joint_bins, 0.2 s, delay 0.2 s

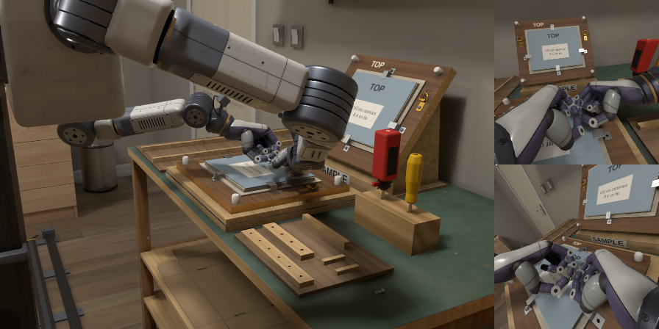R joints 66 22 -105 77 -12 10 147, 529 103 94, -36 76 -55, 91 43 0, 0, tips 17 38 107, 19 52 108, 6 44 67, -10 41 60, -21 40 54. L joints 7 31 -30 114 13 -45 61, 527 106 107, 25 -54 -81, -97 -15 -20, 0, tips 18 -35 106, 19 -54 108, 7 -44 72, -10 -40 64, -21 -39 57. Torso joints 820. Base. Camera -82 -974 493, 43 85 -30, 89 -45 0

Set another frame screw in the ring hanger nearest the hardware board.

128 128 128 128 128 128 128 18 128 126 128 128 133 128 128 128 130 128 128 130 128 128 129 128 128 128 128 128 128 128 0 128 128 128 128 128 128 128 128 128 128 128 128 128 128 128 128 128 128 128
